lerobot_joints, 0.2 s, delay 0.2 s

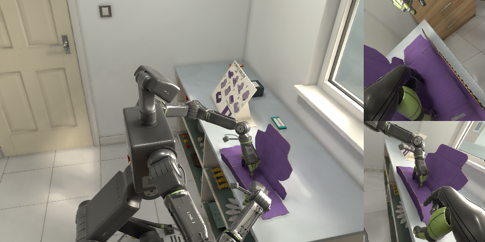R joints 26 69 -33 117 100 -49 -15, 398 -200 870, -8 36 -93, 68 71 21, 33, tips 15 13 124, 15 80 125, 6 44 74, -10 40 67, -22 39 59. L joints 64 28 -74 78 90 -58 -47, 519 41 777, 7 0 -100, -6 100 0, 46, tips 15 -5 124, 15 -88 125, 6 -43 74, -10 -41 66, -21 -40 59. Torso joints 353. Base. Camera -123 -1035 1905, 22 80 -56, 97 -25 1
{"right_j1.pos": 26.4, "right_j2.pos": 69.3, "right_j3.pos": -32.6, "right_j4.pos": 117.3, "right_j5.pos": 100.3, "right_j6.pos": -49.4, "right_j7.pos": -15.0, "right_grip.pos": 35, "right_thumb_x.pos": 15.0, "right_thumb_y.pos": 13.4, "right_thumb_z.pos": 124.4, "right_index_x.pos": 14.9, "right_index_y.pos": 80.0, "right_index_z.pos": 125.4, "right_middle_x.pos": 6.1, "right_middle_y.pos": 43.6, "right_middle_z.pos": 74.4, "right_ring_x.pos": -9.8, "right_ring_y.pos": 40.4, "right_ring_z.pos": 66.5, "right_little_x.pos": -21.6, "right_little_y.pos": 39.2, "right_little_z.pos": 59.4, "left_j1.pos": 63.8, "left_j2.pos": 27.6, "left_j3.pos": -73.7, "left_j4.pos": 78.0, "left_j5.pos": 90.2, "left_j6.pos": -58.5, "left_j7.pos": -47.2, "left_grip.pos": 48, "left_thumb_x.pos": 15.1, "left_thumb_y.pos": -4.9, "left_thumb_z.pos": 124.1, "left_index_x.pos": 15.0, "left_index_y.pos": -88.4, "left_index_z.pos": 124.9, "left_middle_x.pos": 6.2, "left_middle_y.pos": -43.4, "left_middle_z.pos": 74.3, "left_ring_x.pos": -9.9, "left_ring_y.pos": -40.6, "left_ring_z.pos": 66.1, "left_little_x.pos": -21.3, "left_little_y.pos": -39.6, "left_little_z.pos": 59.1, "t1.pos": 352.9, "forward.pos": 0.0, "left.pos": 0.0, "turn_left.pos": 0.0}

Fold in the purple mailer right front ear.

{"right_j1.pos": 16.0, "right_j2.pos": 70.8, "right_j3.pos": -31.5, "right_j4.pos": 109.9, "right_j5.pos": 112.5, "right_j6.pos": -41.2, "right_j7.pos": -5.0, "right_grip.pos": 39, "right_thumb_x.pos": 15.0, "right_thumb_y.pos": 11.5, "right_thumb_z.pos": 124.3, "right_index_x.pos": 14.8, "right_index_y.pos": 82.3, "right_index_z.pos": 125.5, "right_middle_x.pos": 6.1, "right_middle_y.pos": 43.6, "right_middle_z.pos": 75.0, "right_ring_x.pos": -9.9, "right_ring_y.pos": 40.4, "right_ring_z.pos": 66.7, "right_little_x.pos": -21.4, "right_little_y.pos": 39.2, "right_little_z.pos": 59.2, "left_j1.pos": 63.0, "left_j2.pos": 27.7, "left_j3.pos": -73.8, "left_j4.pos": 77.7, "left_j5.pos": 90.2, "left_j6.pos": -57.8, "left_j7.pos": -47.4, "left_grip.pos": 32, "left_thumb_x.pos": 18.7, "left_thumb_y.pos": -9.8, "left_thumb_z.pos": 124.6, "left_index_x.pos": 15.0, "left_index_y.pos": -88.4, "left_index_z.pos": 125.9, "left_middle_x.pos": 6.2, "left_middle_y.pos": -43.4, "left_middle_z.pos": 74.4, "left_ring_x.pos": -9.9, "left_ring_y.pos": -40.6, "left_ring_z.pos": 66.3, "left_little_x.pos": -20.9, "left_little_y.pos": -39.6, "left_little_z.pos": 58.9, "t1.pos": 352.6, "forward.pos": 0.0, "left.pos": 0.0, "turn_left.pos": 0.0}
